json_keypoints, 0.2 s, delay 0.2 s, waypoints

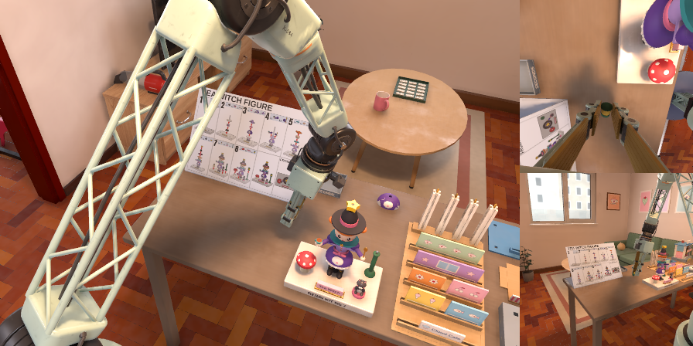R 657 -218 91, 3 23 -97, -99 12 0, 27. Camera -125 -415 956, 70 27 -66, 38 -92 3
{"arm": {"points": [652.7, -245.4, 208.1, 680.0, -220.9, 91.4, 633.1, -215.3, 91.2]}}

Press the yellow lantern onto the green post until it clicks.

{"arm": {"points": [676.3, -270.1, 241.7, 695.2, -258.1, 121.9, 655.1, -270.8, 121.7]}}
